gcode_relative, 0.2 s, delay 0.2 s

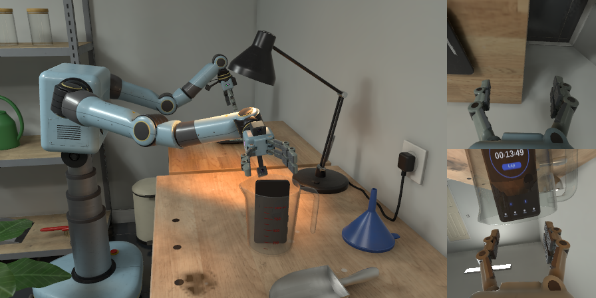R 588 -838 1065, -1 -99 -15, 99 -3 13, 81. L 694 241 950, 29 0 -96, 0 100 0, 104. Camera 383 -1554 1361, 14 94 -33, 99 -14 0

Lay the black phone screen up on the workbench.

T1 G91 G1 X0.5 Y-1.7 Z-2.6
